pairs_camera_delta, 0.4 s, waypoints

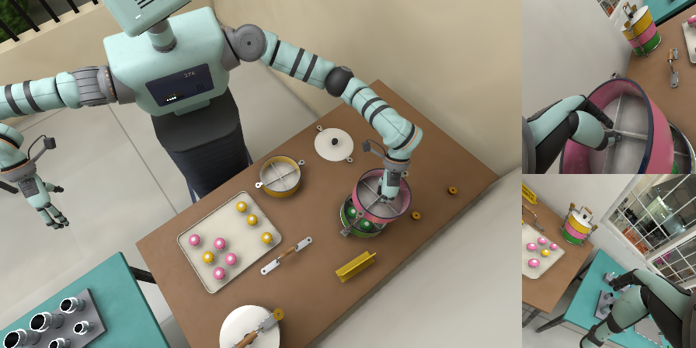R -510 83 752, 6 43 90, 36 83 -41, 81, tips 13 -10 103, 18 89 104, 3 90 105. L 347 67 859, 6 42 91, 6 -91 42, 0, tips 13 -31 104, 13 -47 106, 5 -38 53. Base. Camera 1020, -6 -42 -90

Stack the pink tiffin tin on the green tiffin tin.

R: position x=+0 y=+0 z=+0 rotation rx=+0.0 ry=+0.1 rz=+0.0 | L: position x=-1 y=+2 z=+6 rotation rx=-0.1 ry=+0.0 rz=-0.1 thumb thumb_x=+1 thumb_y=-10 thumb_z=-3 index index_x=+2 index_y=+11 index_z=-4 middle middle_x=+0 middle_y=+1 middle_z=+1 | base forward=+0 left=+0 turn_left=+0.0
